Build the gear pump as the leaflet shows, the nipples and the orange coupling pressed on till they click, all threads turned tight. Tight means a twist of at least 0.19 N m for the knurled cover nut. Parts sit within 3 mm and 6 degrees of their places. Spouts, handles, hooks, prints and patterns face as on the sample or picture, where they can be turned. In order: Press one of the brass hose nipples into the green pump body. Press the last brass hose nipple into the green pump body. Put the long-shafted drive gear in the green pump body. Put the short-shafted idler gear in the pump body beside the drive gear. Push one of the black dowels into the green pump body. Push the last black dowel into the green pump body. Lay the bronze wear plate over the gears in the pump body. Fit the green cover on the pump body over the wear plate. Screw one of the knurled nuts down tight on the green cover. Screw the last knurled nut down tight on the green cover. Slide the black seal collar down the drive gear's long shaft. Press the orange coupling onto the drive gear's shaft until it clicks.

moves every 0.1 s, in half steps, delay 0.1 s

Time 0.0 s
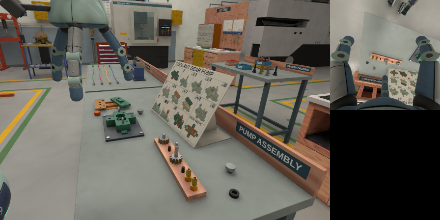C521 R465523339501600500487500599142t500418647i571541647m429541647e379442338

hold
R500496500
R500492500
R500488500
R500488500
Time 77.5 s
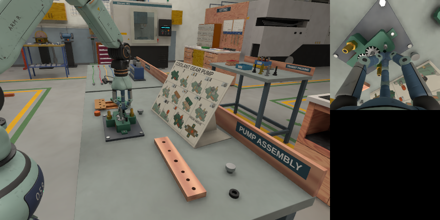C521 R454584460500600501577499564000t500493647i506503647m494504647e424464402

R498500499t500505497i493496496m507495496
R499496502t500499498i499500498m501499498
Rt500492499i506504499m494503499
Rt500491500i508505500m491505500
Rt500492500i507505500
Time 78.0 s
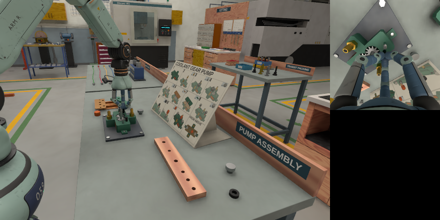C521 R454584460500600501577499564008t500487646i510506646m490506646e424463402

Rm495503501
hold
hold
hold
R502512499t500504500i496498500m505497500
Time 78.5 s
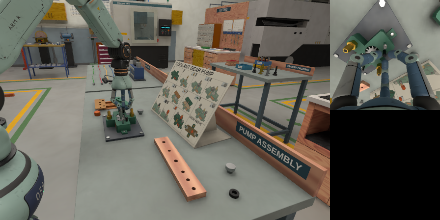C521 R454584460500600501577499564018t500483646i514509646m485508647e424463402

R503522497
R503518497t500504500
Rt500504500i496497500m505497499
Rt500504500i496497500m505497499
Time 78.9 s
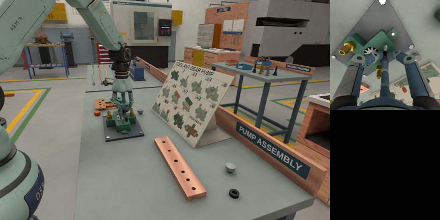C521 R454587459500600501577499564009t500487646i511507647m490506647e425465403

Rt500499500i500499500m505497500
Rt500504498i494496497m505497497
Rt500513493i484491489m515491489
Rt500517491i480489486m518490486
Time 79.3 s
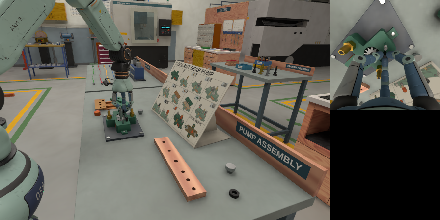C521 R454587459500600501577499564005t500488646i510506647m493504647e425465403

R496500501t500515492i481489487
R493498502
Rm516490488
Rt500515492i482487487m517490488
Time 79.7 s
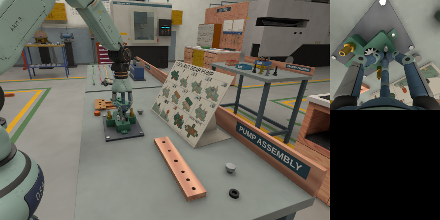C521 R454587460500600501577499564004t500489646i509506646m493504646e424465403

Rt500517490i479486484m520488485
Rt500519488i477484482m522487483
Rt500520488i476484481m523486482
R498500499499500502500
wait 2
Rt500515491i482487486m518489487
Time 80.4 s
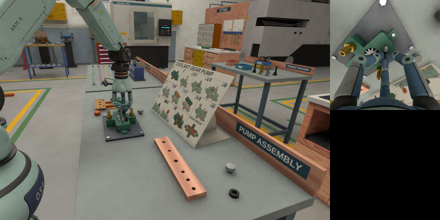C521 R454587460500600500577500564004t500489646i509506646m493504646e425465403

Rt500505497i493495496m506496496
Rt500499500i501500500m499500500
Rt500497500i503502500m497502500
Rt500495500i504502500m496502500
hold
Rt500498500m498501500
